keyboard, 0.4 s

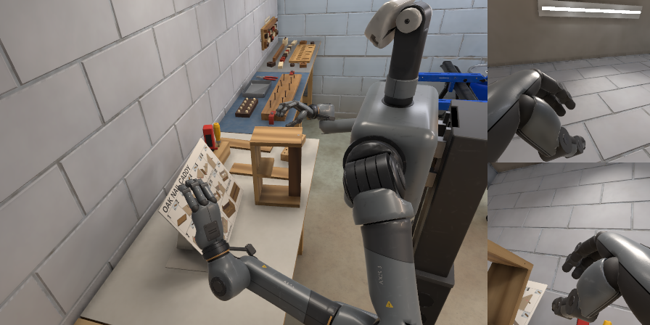R 120 629 1208, -78 34 -52, -45 -89 9, 40, tips 17 19 124, 26 75 124, 6 75 125, -15 75 121. L -166 508 618, -54 -8 84, -12 99 2, 41, tips 17 -18 123, 26 -76 125, 6 -76 124, -15 -77 121. Base. Camera 892, -5 57 82, 100 8 0

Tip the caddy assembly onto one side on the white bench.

R> d12 r8 s36 q10 j12
